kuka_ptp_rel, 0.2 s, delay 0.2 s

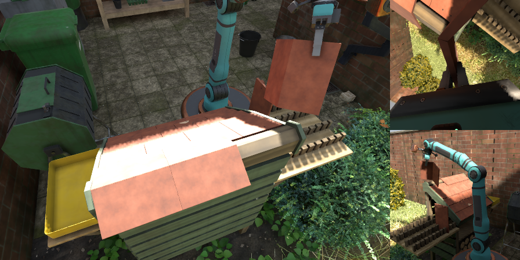R joints -54 0 70 -11 82 -42, 474 500 1274, 43 26 -86, -89 -2 -45, 11. Base. Camera 1204 502 1630, -57 -34 -75, -51 86 0

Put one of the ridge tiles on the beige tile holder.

PTP_REL {A1 -0.45, A2 0.63, A3 1.60, A4 6.19, A5 -0.07, A6 -6.91}
GRIP(0.2)
